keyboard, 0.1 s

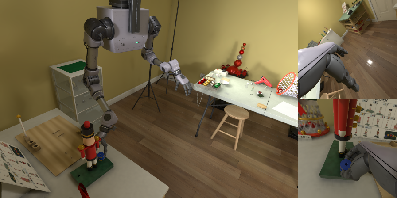R -222 843 729, 25 89 -38, -83 0 -55, 33, tips 15 22 124, 23 70 125, 5 70 125, -12 43 56, -28 40 51. L 312 659 1248, 15 99 1, -64 9 76, 96, tips 15 12 123, 26 -105 124, 5 -106 125, -16 -106 122, -40 -102 103. Base. Camera 898, 4 51 86, 100 -7 0

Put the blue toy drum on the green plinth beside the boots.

R> x15
